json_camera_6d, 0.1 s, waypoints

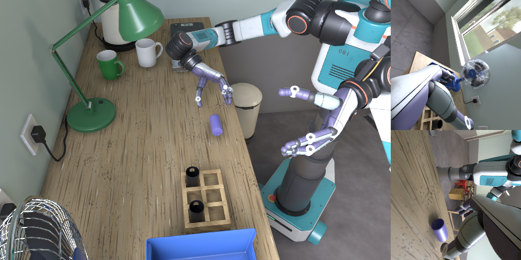R 64 -93 977, 7 100 4, 99 -8 9, 80, tips 15 0 122, 21 95 122, 4 95 123, -12 96 120, -28 95 102. L 174 -21 544, -100 -1 10, 5 -93 37, 93, tips 15 10 122, 21 -103 119, 4 -105 123, -13 -106 119, -28 -101 98. Camera 725, 0 -68 -73
{"right": {"position": [0.064, -0.093, 0.977], "rotation": [-0.092, -0.028, 0.995, 0.993, -0.077, 0.089], "gripper": 0.080, "thumb": [0.015, 0.000, 0.122], "index": [0.021, 0.095, 0.122], "middle": [0.004, 0.095, 0.123], "ring": [-0.012, 0.096, 0.120], "little": [-0.028, 0.095, 0.102]}, "left": {"position": [0.174, -0.021, 0.544], "rotation": [-0.085, -0.373, -0.924, 0.046, -0.928, 0.370], "gripper": 0.093, "thumb": [0.015, 0.010, 0.122], "index": [0.021, -0.103, 0.119], "middle": [0.004, -0.105, 0.123], "ring": [-0.013, -0.106, 0.119], "little": [-0.028, -0.101, 0.098]}}

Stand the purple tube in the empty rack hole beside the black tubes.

{"right": {"position": [0.064, -0.092, 0.978], "rotation": [-0.092, -0.028, 0.995, 0.993, -0.078, 0.089], "gripper": 0.078, "thumb": [0.015, 0.002, 0.122], "index": [0.021, 0.093, 0.122], "middle": [0.004, 0.093, 0.123], "ring": [-0.012, 0.095, 0.120], "little": [-0.027, 0.093, 0.103]}, "left": {"position": [0.174, -0.020, 0.544], "rotation": [-0.085, -0.373, -0.924, 0.046, -0.928, 0.370], "gripper": 0.093, "thumb": [0.015, 0.010, 0.122], "index": [0.021, -0.103, 0.119], "middle": [0.004, -0.105, 0.123], "ring": [-0.013, -0.106, 0.119], "little": [-0.028, -0.101, 0.098]}}
